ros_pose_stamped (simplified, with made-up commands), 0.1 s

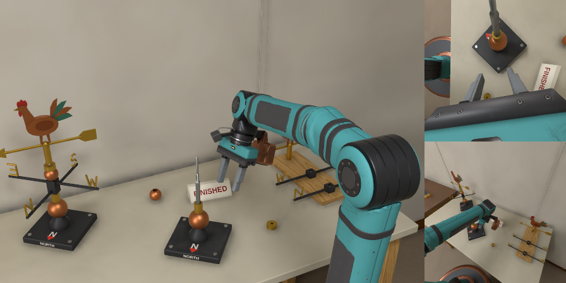R 505 -94 173, 0 36 -93, 100 0 0, 51. Camera -389 770 992, 65 -59 -48, -67 -74 -1
pose: {position: {x: 0.5055, y: -0.0940, z: 0.1733}, orientation: {x: -0.695, y: -0.696, z: -0.129, w: 0.129}}
gripper: {position: 0.0507}

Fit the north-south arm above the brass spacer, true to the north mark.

pose: {position: {x: 0.4876, y: -0.1646, z: 0.1683}, orientation: {x: -0.712, y: -0.682, z: -0.122, w: 0.115}}
